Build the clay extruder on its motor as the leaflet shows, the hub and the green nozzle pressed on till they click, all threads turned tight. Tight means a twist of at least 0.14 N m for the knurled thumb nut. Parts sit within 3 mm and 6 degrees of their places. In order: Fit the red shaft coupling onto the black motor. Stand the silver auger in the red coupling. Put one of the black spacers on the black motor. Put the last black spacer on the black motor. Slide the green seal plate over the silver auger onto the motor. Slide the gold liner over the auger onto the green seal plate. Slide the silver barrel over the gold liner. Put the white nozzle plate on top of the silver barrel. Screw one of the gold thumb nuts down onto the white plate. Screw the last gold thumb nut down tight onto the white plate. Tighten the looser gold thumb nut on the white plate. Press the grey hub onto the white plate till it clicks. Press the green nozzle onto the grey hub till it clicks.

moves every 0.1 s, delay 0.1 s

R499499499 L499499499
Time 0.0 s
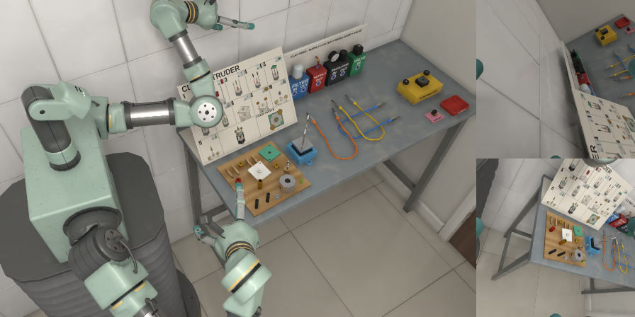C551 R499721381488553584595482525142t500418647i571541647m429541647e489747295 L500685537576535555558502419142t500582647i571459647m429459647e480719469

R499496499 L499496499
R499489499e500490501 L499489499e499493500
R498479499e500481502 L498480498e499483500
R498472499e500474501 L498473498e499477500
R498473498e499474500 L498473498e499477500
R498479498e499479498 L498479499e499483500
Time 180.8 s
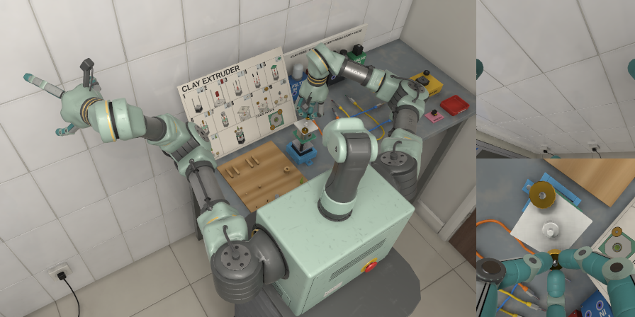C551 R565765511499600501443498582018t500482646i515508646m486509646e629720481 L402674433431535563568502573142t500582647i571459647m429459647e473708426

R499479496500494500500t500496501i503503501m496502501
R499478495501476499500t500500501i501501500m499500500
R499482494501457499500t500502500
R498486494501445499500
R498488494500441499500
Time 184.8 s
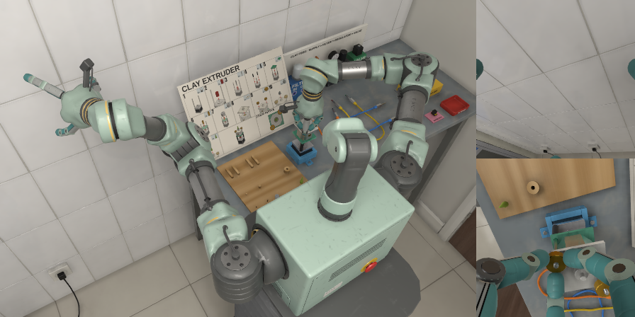C551 R561766495501600501523499597017t500484646i514508647m485508647e629696483 L402674433431535563568502573142t500582647i571459647m429459647e473708426

Rt500512494i486491491m514492491
Ri487492493m513493493
Rt500506497i494497497m505497498
Rt500501500
Rt500502500i495498498m505498498
Rt500503499i494497497m506497497
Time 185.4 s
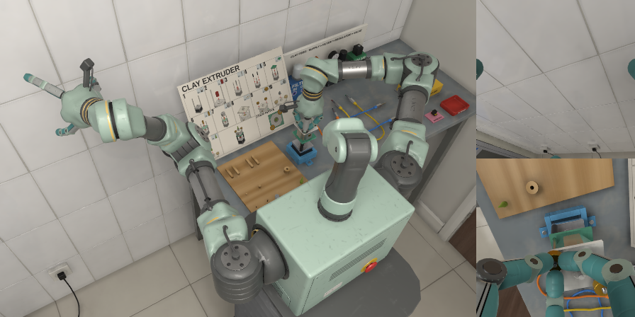C551 R561766495500600501523499597008t500489644i511506644m489506645e629696483 L402674433431535563568502573142t500582647i571459647m429459647e473708426

Ri493497496m508496496
Rt500504498i492496496
R501502498500505500500t500505498i491495495m510495495
R501506498500525500500t500506497i490495494m511494494
R502510498500547500500t500507497i489494494
R503514498500563500500t500507496i488494493m512493493
R503516498500568500500
R503516498499569500500e499516501
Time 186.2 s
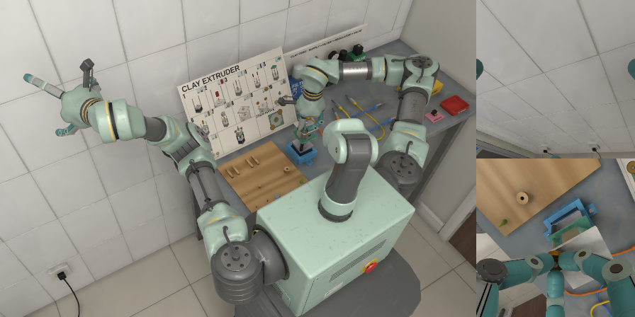C551 R561766495500600501563499578008t500489644i511506644m489506644e630698483 L403674432431535563568502573142t500582647i571459647m429459647e473708426

R503516498499569500500e499514501
R503516498499569500500
R502516498499569500500
R502515498499569500500
R502515499499568500500
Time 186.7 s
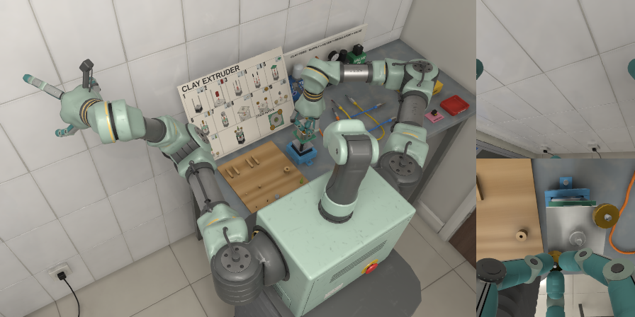C551 R561766495499600502597501475008t500489643i511506644m489507644e630703482 L402674432431535563568502573142t500582647i571459647m429459647e473708426

R502515499499568500500
R502515499499569500500
R502515499499569500500
R502515499499569500500
R502515499499569500500
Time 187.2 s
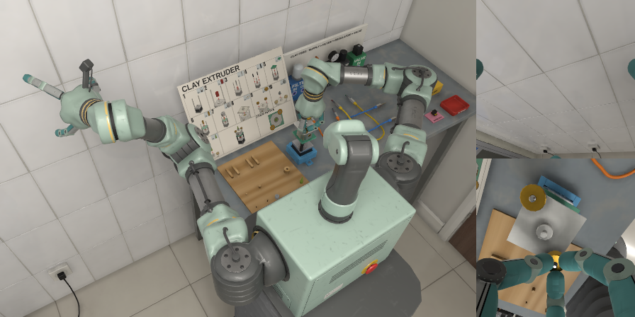C551 R561766495499600502538502407008t500489643i511506644m489506644e630707482 L402674432431535563568502573142t500582647i571459647m429459647e473708426

R502515499499567500500
R502515499499558500500
R502515499499548499500
R503515499499541499500
R503515499499539499500
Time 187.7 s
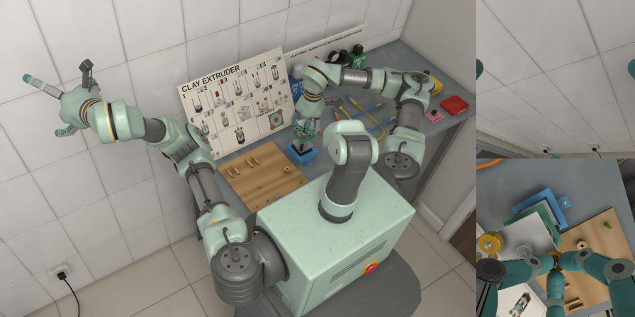C551 R561766495500600502443501418008t500489643i511506643m489506644e630713482 L402674432431535563568502573142t500582647i571459647m429459647e473708426

R503515499499539500500
R503515499499536500500
R503515499498525500500
hold
hold
